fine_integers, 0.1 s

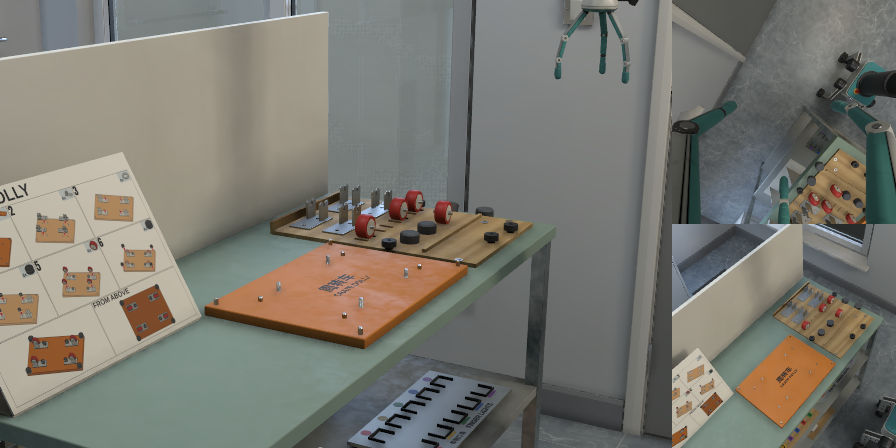R 405 -537 292, 0 0 -100, 0 100 0, 160, tips 0 -86 200, 75 43 200, -75 43 200. Base. Camera -77 1975 636, 40 -88 -27, -91 -41 0
40451,-53731,29247,14,-31394,-18,15976,0,-8621,19978,7481,4305,19992,-7482,4305,19992,0,0,0

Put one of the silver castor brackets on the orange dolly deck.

40539,-53761,29253,10,-31398,-13,14223,0,-7561,19977,6565,3825,19991,-6566,3824,19991,-1,0,0
